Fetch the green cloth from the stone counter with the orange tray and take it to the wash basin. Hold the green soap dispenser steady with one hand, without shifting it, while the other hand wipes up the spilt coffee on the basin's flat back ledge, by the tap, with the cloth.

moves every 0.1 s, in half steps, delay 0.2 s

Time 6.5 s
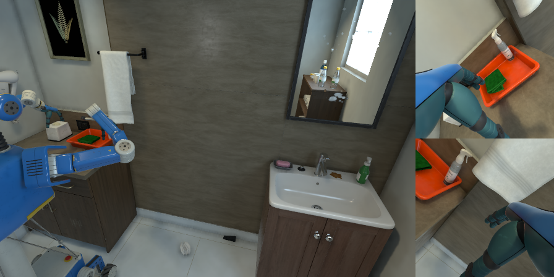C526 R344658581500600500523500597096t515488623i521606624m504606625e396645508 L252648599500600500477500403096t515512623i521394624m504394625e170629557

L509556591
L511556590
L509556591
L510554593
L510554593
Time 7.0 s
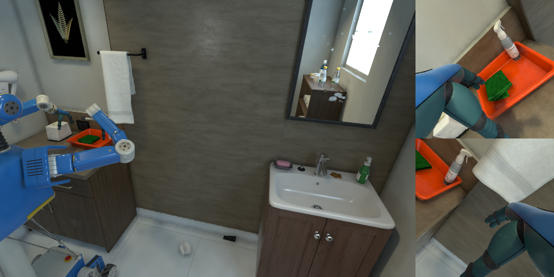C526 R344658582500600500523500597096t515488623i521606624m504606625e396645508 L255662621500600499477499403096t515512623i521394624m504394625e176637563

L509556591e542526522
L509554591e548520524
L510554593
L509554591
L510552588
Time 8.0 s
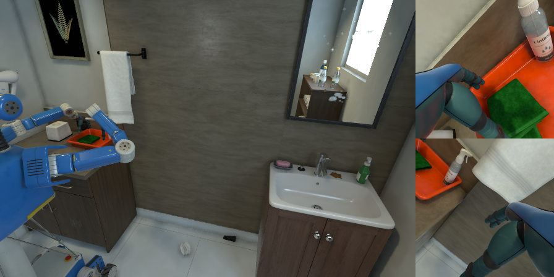C526 R344658582500600500523500597096t515488623i521606624m504606625e396645507 L259688663500600499477499403096t515512623i521394624m504394625e203648573

L499498503502502499500
hold
hold
hold
hold
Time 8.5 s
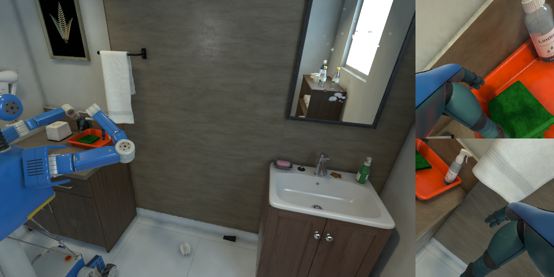C526 R344658581500600500523500597096t515488623i521606624m504606625e396645507 L260689665500600500476500403096t515512623i521394624m504394625e205649574

hold
L498494497
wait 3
L500516496t500496501i500505501m500505500
L501538493
L501564490i500507501m500505500
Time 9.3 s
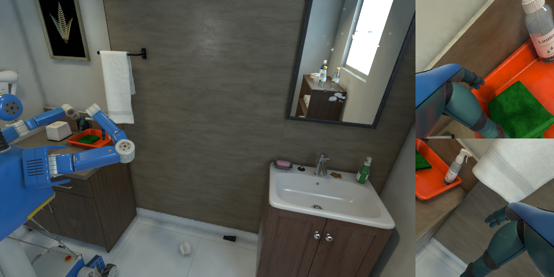C526 R344658581500600500523500597096t515488623i521606624m504606625e396645507 L259688665500600500476500403096t515512623i521394624m504394625e204649574

L500576488t500493500i500506500m500505500
L500574491i500505500m500505500
L499558494t500495500i500504500m500505500
L498540497t500495500i500505500m500505500e506514499
L499524498t500494500m500505500
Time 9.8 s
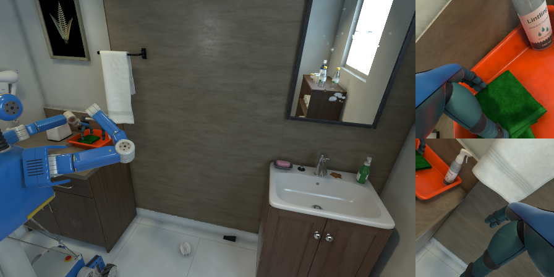C526 R344658582500600500523500597096t515488623i521606624m504606625e396645507 L260705663500600500476500403084t516503624i521405625m504402625e203658572

L498512497t500494500i500505500m500505500
L498510497t500494500i500505500m500505500
Lt500494500i500505500m500506500
Lt500494500i500505500
Lt500494500i500506500m500505501
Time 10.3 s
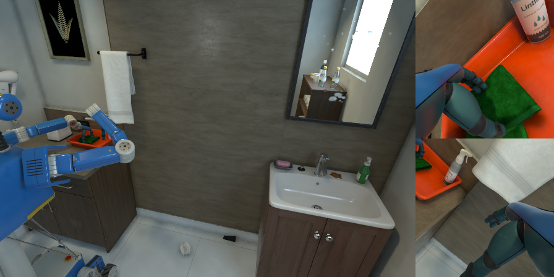C526 R344658581500600500523500597096t515488623i521606624m504606625e396645507 L260708663501600501476501403072t515496624i521410625m504407625e203658572

Lt500495500i500506500m500506501
Lt500495500i500506500
Lt500495500i500506500m500505500
Li501506500m500505500
Lt500496500m500505500
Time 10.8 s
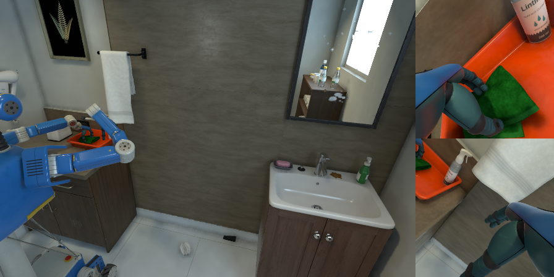C526 R345658581500600500523500597096t515488623i521606624m504606625e396645507 L260708663501600501476501403060t515489624i521415625m504413625e203658572

L495506496t500496500i500505500m500505500
L497504495i500505500m500505500
L497502495t500496500i500505500
L496502497i500505500m500504500
L496500497t500496500i500505500m500504500
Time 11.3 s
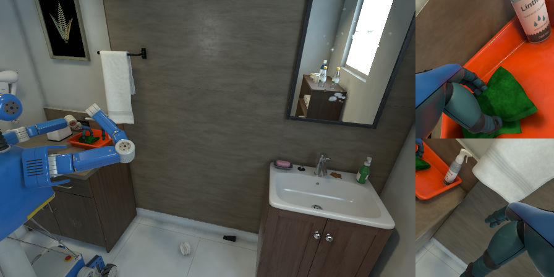C526 R345658581500600500523500597096t515488623i521606624m504606625e396645507 L260708663500600501476501403050t515485624i521421625m505418625e203658572

L496498497t500501500i500505500m500504501
Lt500501500i501500500m500499501
Lt501486498i500508499m500504500
Lt502470493i499518496m500509498
Lt504461487i499525493m500513497
